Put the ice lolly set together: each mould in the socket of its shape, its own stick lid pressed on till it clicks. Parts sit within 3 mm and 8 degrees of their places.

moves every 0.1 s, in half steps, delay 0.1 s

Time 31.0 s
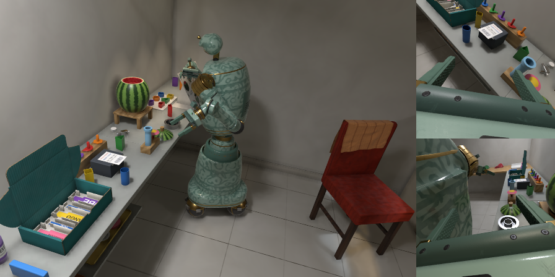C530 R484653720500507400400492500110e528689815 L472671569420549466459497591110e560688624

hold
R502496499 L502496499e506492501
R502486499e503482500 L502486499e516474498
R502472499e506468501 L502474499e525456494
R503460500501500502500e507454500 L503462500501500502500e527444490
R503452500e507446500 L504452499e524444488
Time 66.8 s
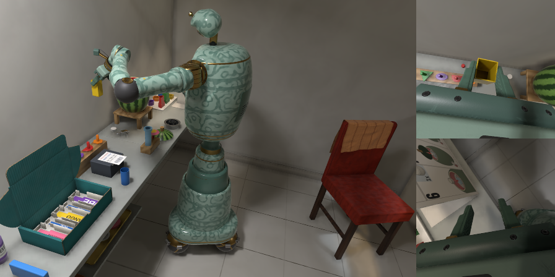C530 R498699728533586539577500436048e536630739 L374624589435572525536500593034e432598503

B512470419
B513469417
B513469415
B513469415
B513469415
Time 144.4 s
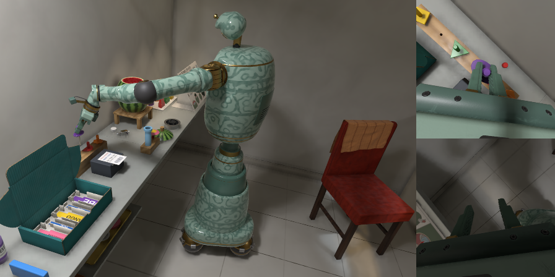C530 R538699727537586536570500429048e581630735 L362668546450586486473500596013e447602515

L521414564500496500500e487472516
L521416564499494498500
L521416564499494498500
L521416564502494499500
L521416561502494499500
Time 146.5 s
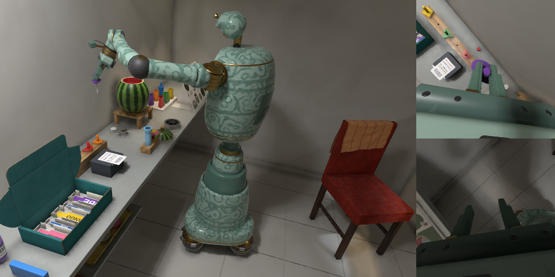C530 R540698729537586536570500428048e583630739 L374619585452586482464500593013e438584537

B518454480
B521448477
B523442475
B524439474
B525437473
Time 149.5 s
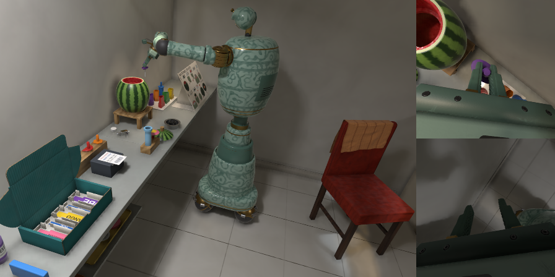C530 R593699811544586526550500414048e636630809 L407642727449586491483501599013e446592661

L533580550503494500500
L534580552500496500500
L534578552500496500500
L532574549e517532559
L528568544501498502500
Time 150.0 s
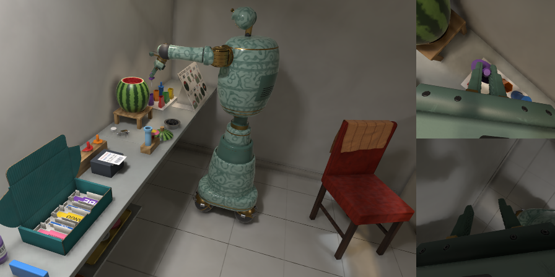C530 R593699811544586526550500414048e636630809 L415662740450586489479501598013e448602677

L523552533501498502500
L518536522500498500500
L508516511
hold
hold
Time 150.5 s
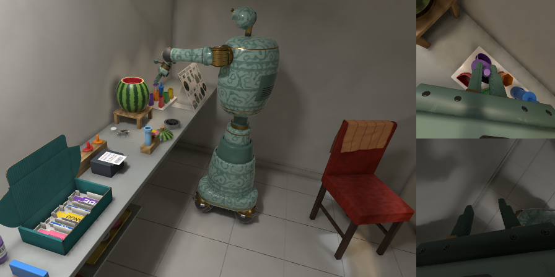C530 R593699812544586526550500414048e636630809 L421677750450586487476500597013e452608687

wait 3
L500498500
hold
hold
L480504497
L463510492500498500500
L460524489
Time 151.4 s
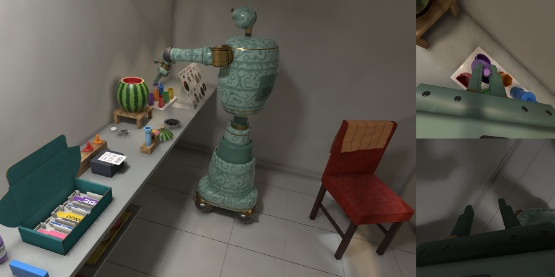C530 R593699812544586526550500414048e636630809 L419677750450586488476500597013e452608687

L469538490
L482548495
L494552499
L500544500
L502534499
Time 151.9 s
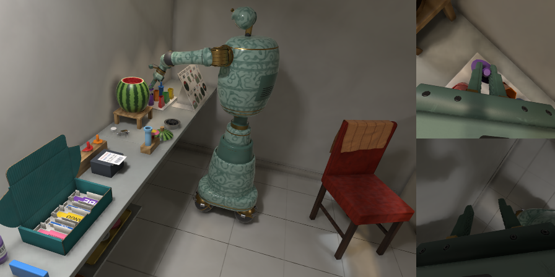C530 R593699811544586526550500414048e636630809 L412688748450586487475500597013e454615689

L502528499
L500524500
L502526499
L502528499
L502534499
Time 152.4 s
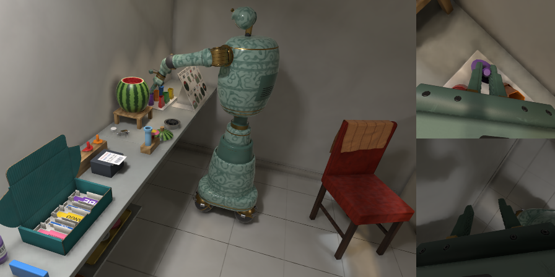C530 R593699812544586526550500414048e636630809 L412695748450585487475500597013e457619691

L502544499
L502542499
L503538498
L503520498
L502500499
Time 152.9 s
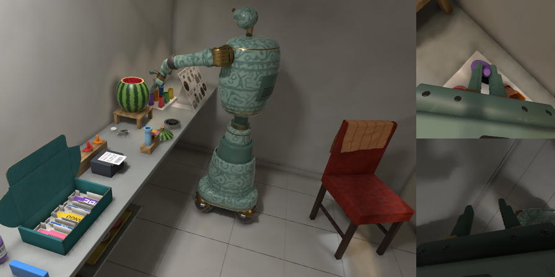C530 R593699811544586526550500414048e636630809 L412696748448584487475499597013e458620692

L502482499
L502466499e487474492
L504468499
hold
L503498500500500497500
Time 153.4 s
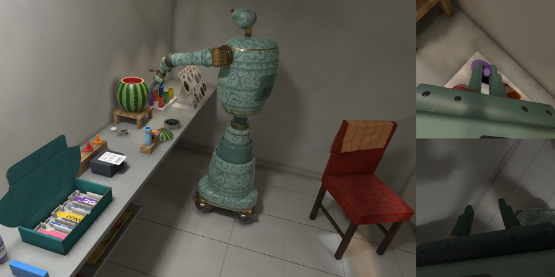C530 R593699811544586526550500414048e636630809 L412692748449585487476500597013e455617690

hold
R497498500500498500500 L502502499
R481494504500492500500 L502510499
R459488507502484499500 L502520499
R434482510502474499500 L500524500
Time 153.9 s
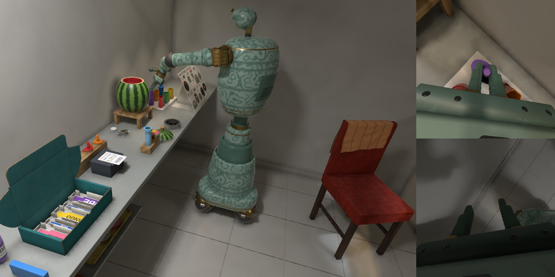C530 R591698812544586527552500415048e635631809 L412692748450586487475500597013e455617690

R414478514502466499500 L500522500500500500521
R407476517502462499500 L502512499500500500500
R406476515502462499500 L502500499
R404474514502462499500e430498508 L504480499
R404472514503460498500 L507454500
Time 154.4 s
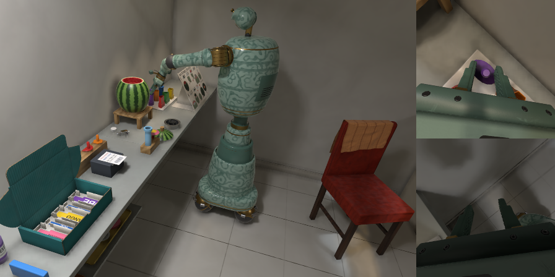C530 R569693816535585540575500434048e619634811 L412696748450586487475500597034e457619691

R408468511503460498500 L509422499500504500500
R410466505502462499486 L508404494500512500500
R412460501503462500500 L502394489500522503500
R414456497503462500500 L497394482500532503500
R418452492503462500500 L495394479499536506500e476442431
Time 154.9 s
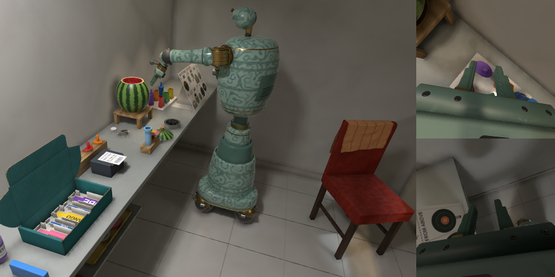C530 R544684818520584551594499465034e602634811 L414676747448585492484500599034e451608683

R420448488503462500500 L495394479499536506500
R424442483501462502500 L497392478501538504500
R426438479501462502500 L497392478501538504500
R427434476503462500500 L497394478501536504500
R428434475503462500500 L496394481501536504500
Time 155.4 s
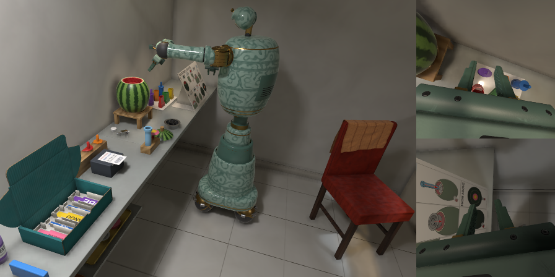C530 R523670814500583556600500500034e589630810 L413648742445583511519499598034e446595663

R430434474503462500500e458488488 L498394480501538504500
R430434474503462500500 L499394481501538504500
R429436472503462500500 L499398481502536503500
R429434472501462502500 L499406481502532503500
R433436474501462502500 L500426486502524503500
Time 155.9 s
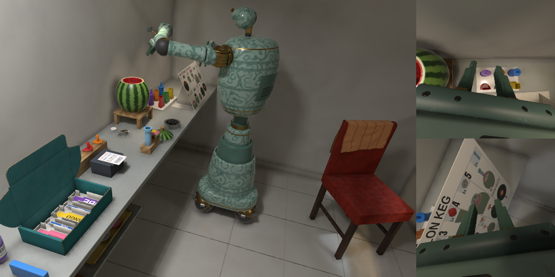C530 R505654808483582555595499531034e577625807 L413622737448580529548500587034e447588648

R437440476502466503500 L500450490502518503500
R452454480501474502500 L499474496
R468468486501480502500
R483484493
L503500500
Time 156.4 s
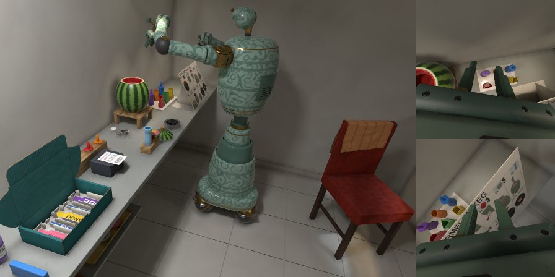C530 R488639801465581548581500559034e568620804 L412608734452579539563500578034e448586644

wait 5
R503498500
hold
hold
R502500499
hold
B500501501
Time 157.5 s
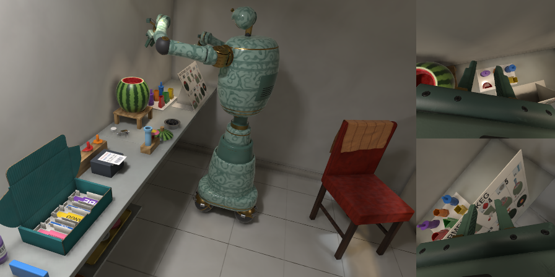C530 R488638801464581547580500560034e568620804 L412608734452579539562500578034e448586644

B500504503
B500509507
B501515511
B501520515
B501524519
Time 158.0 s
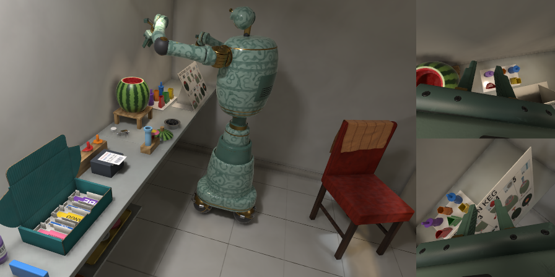C530 R482638796463581546579500562034e563620801 L408608727451579537560500580034e446586639

B501528522
B501533525
B500537528
B500541532
B501545535
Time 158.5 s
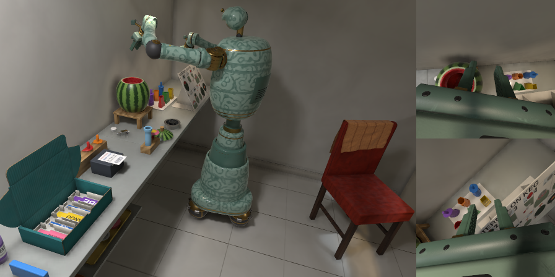C530 R460638775459581543573500569034e542620789 L393608699448579533553500585034e440586617

B501548537
B501550538
B501552540
B501555542
B500557544
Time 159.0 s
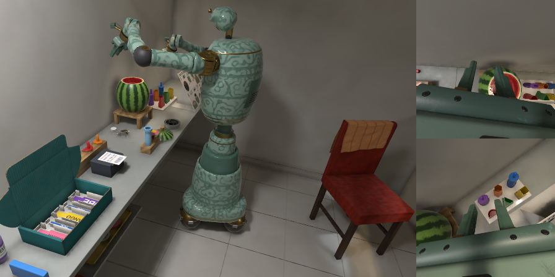C530 R431638738454581537562500578034e511620765 L375608654443579525540500592034e433586580

B500558545
B500558545
B500558545
B500558545
B501558545
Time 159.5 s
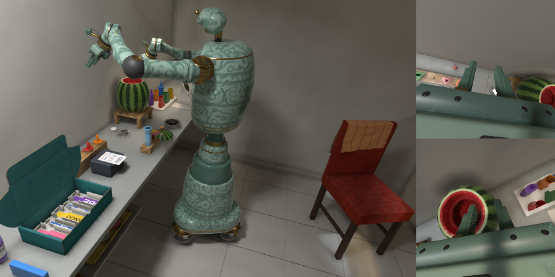C530 R406638696449581529549500587034e478620730 L363608604440579516526500597034e433586535

B501558544
B501556543
B500554542
B500551540
B501549538
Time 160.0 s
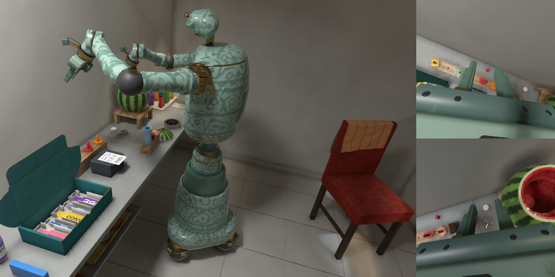C530 R385638641444581520533500594034e452620691 L359608543438579505508500600034e439586492

B501546536
B501543533
B501539530
B501535527
B500531524
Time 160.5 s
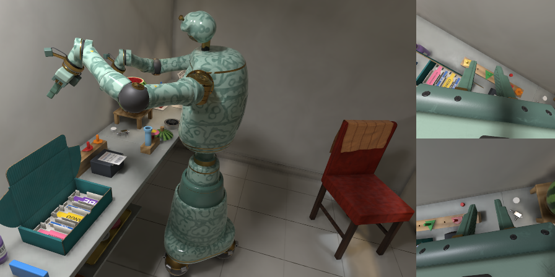C530 R376638600442581512521500598034e436620658 L363608500438579498496500600034e449586459

B500527520
B501522517
B501517513
B501512510
B500507506
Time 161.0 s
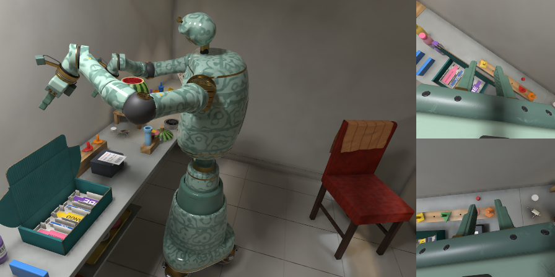C530 R374638580441581509515500599034e429620639 L367608479438579494489500599034e456586441

hold
hold
hold
hold
hold
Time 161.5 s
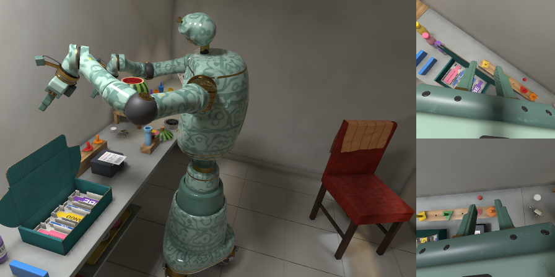C530 R374638577441581508514500599034e428620636 L368608476439579493488500599034e458586438

hold
hold
R501520502500494500500
R500542500500486500500
R500566500501478502500
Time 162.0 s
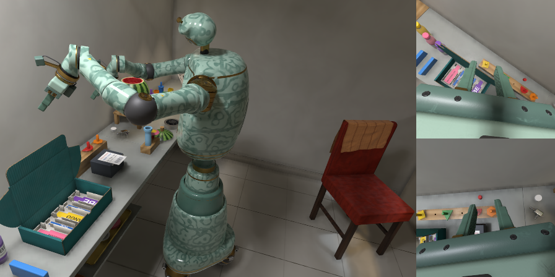C530 R374641577441581506511500599034e428621637 L368608476439579493488500599034e458586438

R502582499500472503500
R503594500500468503500
R503596500500468503500
R503598500500468500500
R503596500500466500500
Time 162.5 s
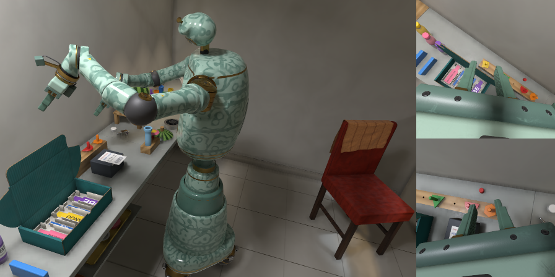C530 R374662577440580492487500599034e436633645 L368608476439579493488500599034e458586438

R503592500500468503500
R503584500500472503500
R503564500498478501500
R503542500498486501500
R503520500500492500500
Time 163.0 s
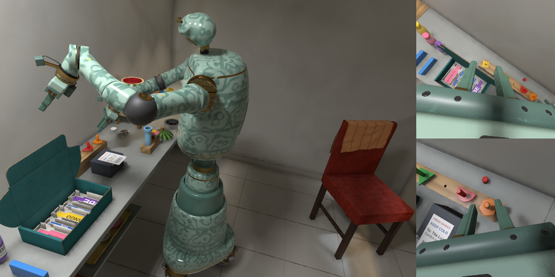C530 R374686577443579476461500592034e443640651 L368608476439579493488500599034e458586438

hold
hold
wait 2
R493516497
R488534494
R487542492
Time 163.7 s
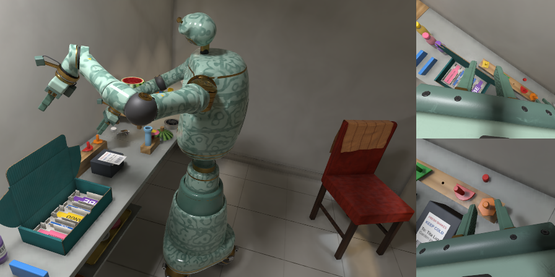C530 R373690577444579475459500591034e443641651 L368608476439579493488500599034e458586438

R487542492498500501500
R488538494
R489532495
R494518499
hold
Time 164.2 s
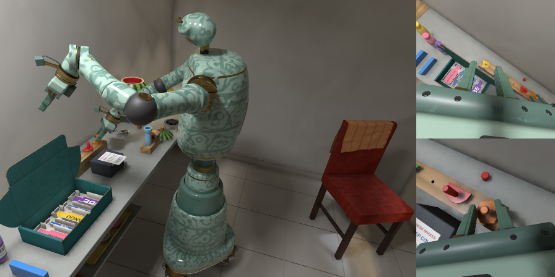C530 R370700575444579474459500591034e444644646 L368608476439579493488500599034e458586438

hold
R500498500500500500466
hold
hold
hold
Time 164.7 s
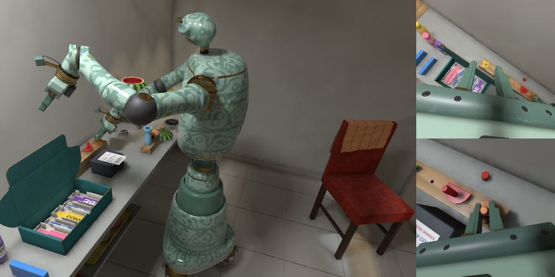C530 R370700575444579474459500591014e444644646 L368608476439579493488500599034e458586438

R503494500
R503476500
R501454502
R500434500
R501422502e490478514
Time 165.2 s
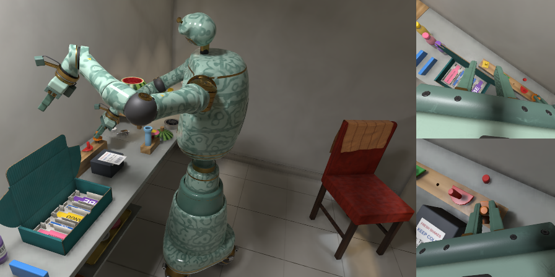C530 R370694575444578474459500591014e443643647 L368608476439579493488500599034e458586438

R508416514500504500500
R513418532500508500500
R523428557499514498500
R532440580499520498500
R537448591500522500500
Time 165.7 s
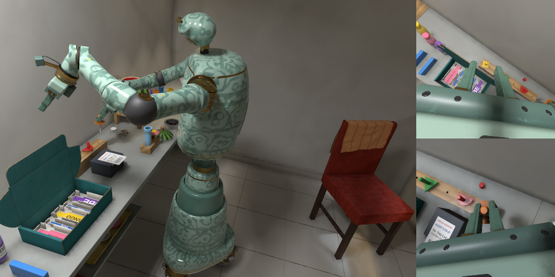C530 R374673584442578478466501594014e442636656 L368608476439579493488500599034e458586438

R539450593500524500500
R537450591502524499500
R536450592500522497500
R537448594499522498500
R539448593500524500500
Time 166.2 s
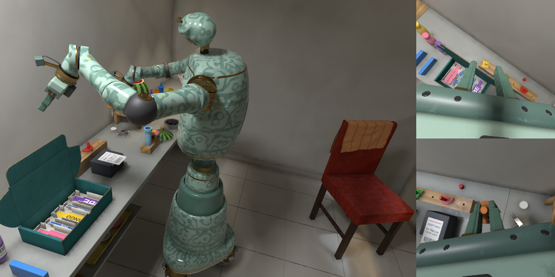C530 R383659609439579490485501599014e451628674 L368608476439579493488500599034e458586438

R539448593502524499500
R537448594502524499500
R537450594499524498500
R537452587499522498500
R525470556500514500500
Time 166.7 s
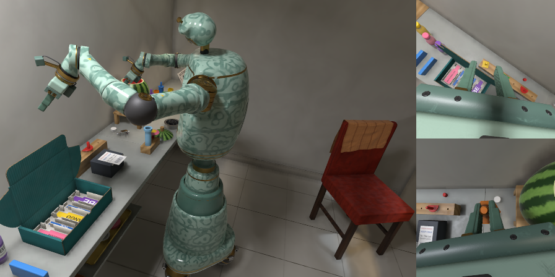C530 R392647631438579502505501600014e464616689 L368608476439579493488500599034e458586438

hold
R500498503
hold
R503496508500502500500
R518478539500510500500
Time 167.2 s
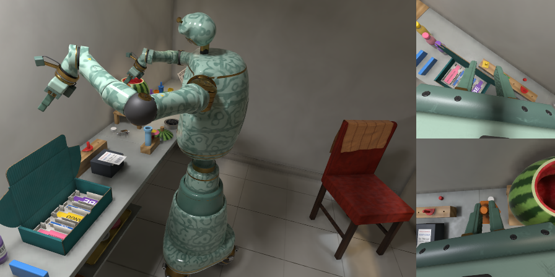C530 R395643638439579506511500599014e469612693 L368608476439579493488500599034e458586438

R532458573499518498500
R539448590499520498500
R540448592500522500500
R539450593500524500500
R539454593500524500500
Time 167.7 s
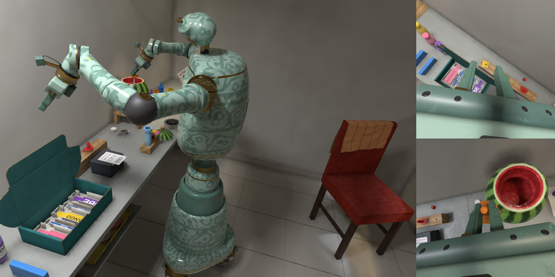C530 R403631658440579516527501596014e483602700 L368608476438579493488500599034e458586438

R538464598500524500500
R537478604502524499500
R536498607502526499500
R531518606500526500500
R524538600500526500500
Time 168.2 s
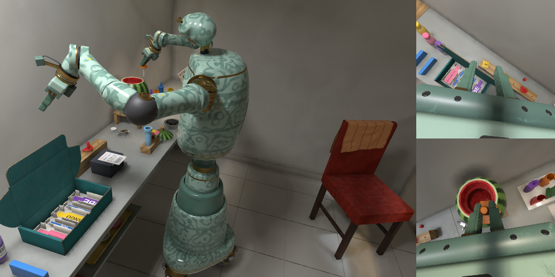C530 R413626685446579529548500588014e505590702 L368608476438579493488500599034e458586438

R521552595500524500500e533488494
R520562591502522499500e522496497
R518564588502522499500e509502499
R517564586500524500500
R517566586500524500500
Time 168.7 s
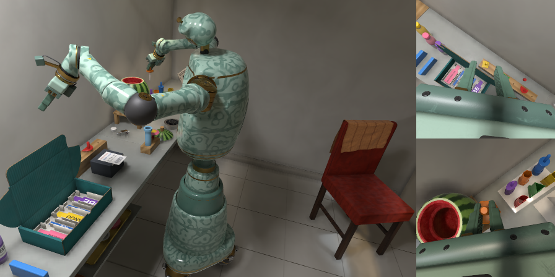C530 R417639708453579539564500576014e513587701 L368608476438579493488500599034e458586438

R517566586500522500500
R517568586501522502500
R517566586503522500500
R516566584502522499500
R514566586500522500500
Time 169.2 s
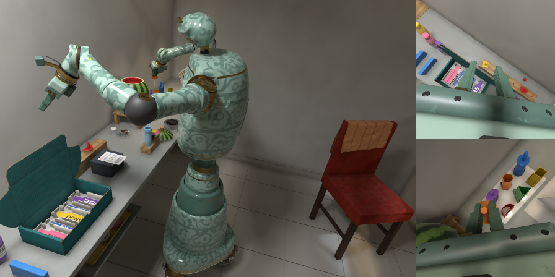C530 R422659734463579549580500559014e510589701 L368608476439579493488500599034e458586438

R513566584500522500500
R515564580500520500500
R515560573500520500500
R510546556500516500500
R505532538502510499500
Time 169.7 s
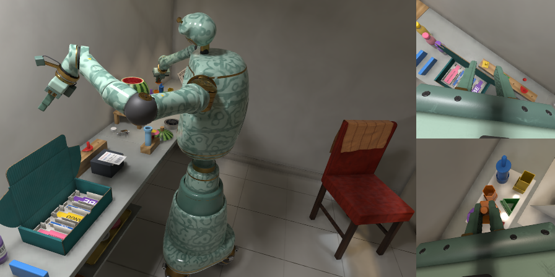C530 R426675756473579555590501543014e501597702 L368608476439579493488500599034e458586438

R503516518
R500506503500502500500
hold
hold
hold
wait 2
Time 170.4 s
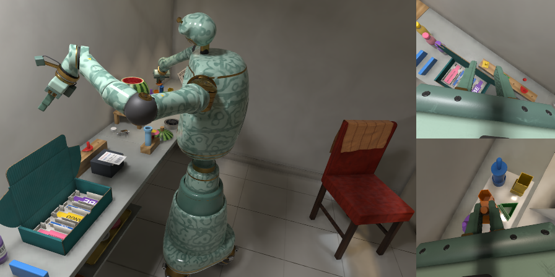C530 R426678760476579556592500540014e497600702 L368608476439579493488500599034e458586438

R500498497
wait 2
R500500500
hold
R494500509
R484500529
R475504547500498500500
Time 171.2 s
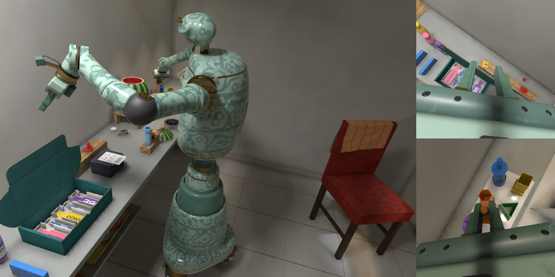C530 R426678760476579556592500540014e496600702 L368608476439579493488500599034e458586438

R468510562
R473524551502498499500
R484544526502498499500
R496554508
R501550502
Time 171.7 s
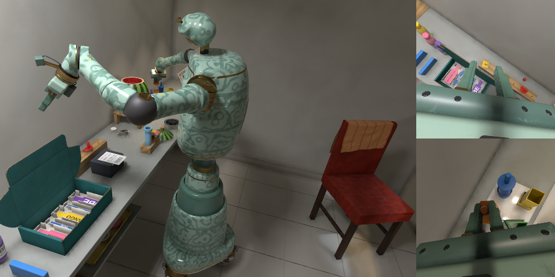C530 R419684772475580555591500541014e483611698 L368608476439579493488500599034e458586438

R502540499
R502532499
R500528500
R500530500
R500532500
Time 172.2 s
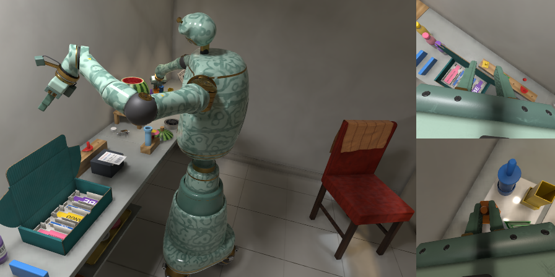C530 R419695772475579556591499541014e477619695 L368608476439579493488500599034e458586438

R500536497
R500540497
R500542497
R499528498
R497512510499500498500
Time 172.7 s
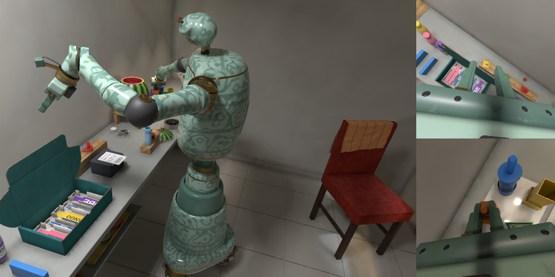C530 R419697772474578557591500541014e473623691 L369608474438578493488499599034e458586438

L496496512
R499512506500500500500
hold
hold
R502502496496500498500
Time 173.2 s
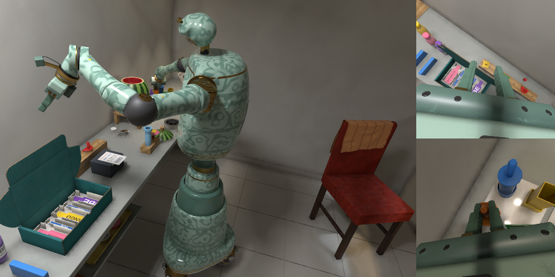C530 R419696774474578557591500541014e474623692 L368608476438579493488500599034e457586438

R503492490
R503484490495498496500
R505478489
R503484490
R503492493
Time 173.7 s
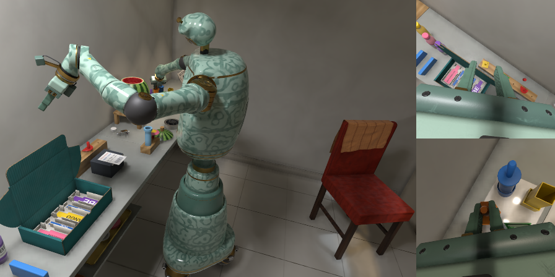C530 R419694773475579556591499541014e477619695 L368608477439579493488500599034e457586438

hold
hold
R502510496
R501522494497500500521
R501518494
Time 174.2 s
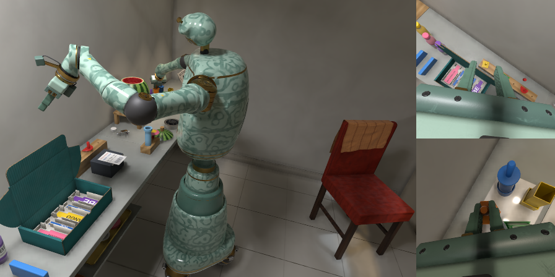C530 R419694772475579556591500541014e478618695 L368608476439579493488500599034e457586438

hold
hold
R502496499
R502476496
R503450490500498500500
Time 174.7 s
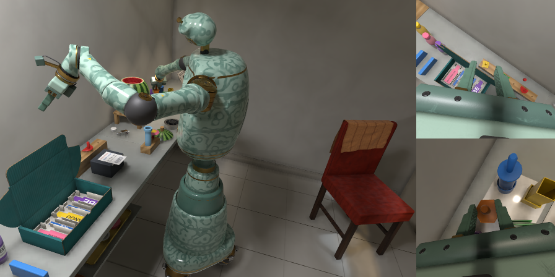C530 R419696771475580555591500541035e477620694 L368608476439579493488500599034e458586438

R503426476500496500500
R498414460498492501500
R489416439497484500500
R479426422497476500500
R475430412497474500500
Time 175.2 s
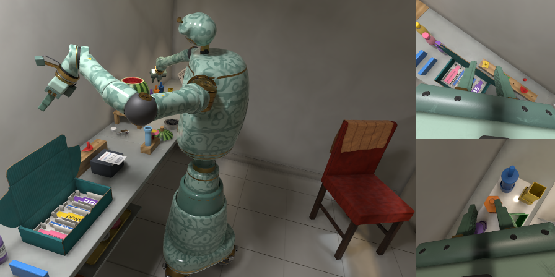C530 R418678763472580553588500547035e491604701 L368608476439579493488500599034e457586438

R474430411497474500500
R474430411497474500500
R474432411499474498500
R473434409497474500500
R474436408497472500500
